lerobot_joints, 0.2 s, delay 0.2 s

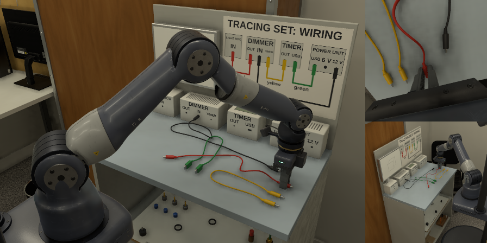R joints 38 62 58 0 60 51, 518 -362 12, 0 1 -100, 100 0 0, 11. Torso joints 534. Base. Camera -305 -578 663, 72 50 -48, 55 -83 -3
{"j1.pos": 38.5, "j2.pos": 61.7, "j3.pos": 58.1, "j4.pos": 0.3, "j5.pos": 60.4, "j6.pos": 51.4, "grip.pos": 10, "t1.pos": 534.3, "forward.pos": 0.0, "left.pos": 0.0, "turn_left.pos": 0.0}

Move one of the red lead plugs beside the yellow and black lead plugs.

{"j1.pos": 38.4, "j2.pos": 61.7, "j3.pos": 58.0, "j4.pos": 0.3, "j5.pos": 60.4, "j6.pos": 51.5, "grip.pos": 23, "t1.pos": 534.2, "forward.pos": 0.2, "left.pos": 0.0, "turn_left.pos": 0.0}
